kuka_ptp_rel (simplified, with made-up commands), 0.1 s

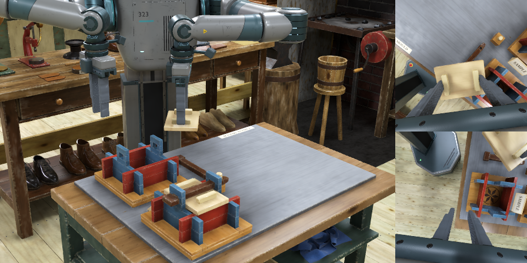R joints 114 49 -111 122 -78 80 -45, 505 -246 207, 1 0 -100, 91 41 1, 36. L joints 93 17 -89 108 94 -91 -16, 515 -6 179, -1 1 -100, 96 -30 -1, 93. Torso joints 712. Base. Camera 1962 -328 740, -89 23 -38, 24 97 1

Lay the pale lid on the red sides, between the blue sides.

R: PTP_REL {A1 1.42, A2 2.59, A3 0.55, A4 1.20, A5 1.00, A6 1.85, A7 -1.07}
L: PTP_REL {A1 0.23, A2 -2.95, A3 0.07, A4 -5.25, A5 0.03, A6 0.05, A7 5.22}
L: GRIP(83.4)
